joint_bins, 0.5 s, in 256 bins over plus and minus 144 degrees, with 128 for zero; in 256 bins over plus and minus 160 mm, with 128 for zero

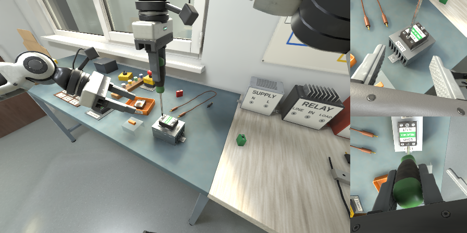R joints 119 -11 -99 50 -59 98 -17, 460 91 249, 0 0 -100, -98 22 0, 29. L joints 76 76 -71 116 121 -51 -40, 430 182 164, 28 -76 -59, -94 -35 0, 64. Torso joints 377. Base. Head 6 42. Camera 123 9 397, 74 8 -67, 11 -99 0

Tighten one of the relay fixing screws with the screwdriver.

126 128 132 127 123 130 73 44 128 128 128 128 128 128 128 149 128 128 128 128 128 128
